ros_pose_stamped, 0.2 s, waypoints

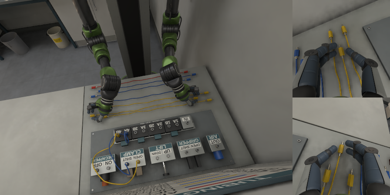R 484 -295 27, -2 -75 -67, -92 -24 30, 21, tips 0 -19 145, 12 18 146, -12 19 147. L 488 277 28, 1 74 -67, 91 -29 -30, 21, tips 0 20 145, 12 -18 146, -12 -19 146. Base. Camera 813 -20 707, -48 4 -87, 17 98 -5
right_pose: {position: {x: 0.4841, y: -0.2951, z: 0.0268}, orientation: {x: 0.758, y: -0.509, z: 0.217, w: 0.347}}
right_gripper: {position: 0.0208}
right_thumb: {thumb_x: 0.0000, thumb_y: -0.0194, thumb_z: 0.1451}
right_index: {index_x: 0.0115, index_y: 0.0183, index_z: 0.1463}
right_middle: {middle_x: -0.0115, middle_y: 0.0188, middle_z: 0.1466}
left_pose: {position: {x: 0.4877, y: 0.2772, z: 0.0279}, orientation: {x: -0.770, y: -0.491, z: -0.223, w: 0.339}}
left_gripper: {position: 0.0213}
left_thumb: {thumb_x: 0.0000, thumb_y: 0.0199, thumb_z: 0.1454}
left_index: {index_x: 0.0115, index_y: -0.0184, index_z: 0.1464}
left_middle: {middle_x: -0.0115, middle_y: -0.0186, middle_z: 0.1465}
base: {forward: 0.0000, left: 0.0000, turn_left: 0.000}

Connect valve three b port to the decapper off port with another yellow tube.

right_pose: {position: {x: 0.4835, y: -0.2953, z: 0.0132}, orientation: {x: 0.757, y: -0.510, z: 0.218, w: 0.346}}
right_gripper: {position: 0.0207}
right_thumb: {thumb_x: 0.0000, thumb_y: -0.0192, thumb_z: 0.1445}
right_index: {index_x: 0.0115, index_y: 0.0176, index_z: 0.1461}
right_middle: {middle_x: -0.0115, middle_y: 0.0189, middle_z: 0.1466}
left_pose: {position: {x: 0.4863, y: 0.2777, z: 0.0143}, orientation: {x: -0.771, y: -0.491, z: -0.223, w: 0.339}}
left_gripper: {position: 0.0215}
left_thumb: {thumb_x: 0.0000, thumb_y: 0.0198, thumb_z: 0.1454}
left_index: {index_x: 0.0115, index_y: -0.0185, index_z: 0.1464}
left_middle: {middle_x: -0.0115, middle_y: -0.0185, middle_z: 0.1465}
base: {forward: 0.0001, left: 0.0000, turn_left: 0.000}
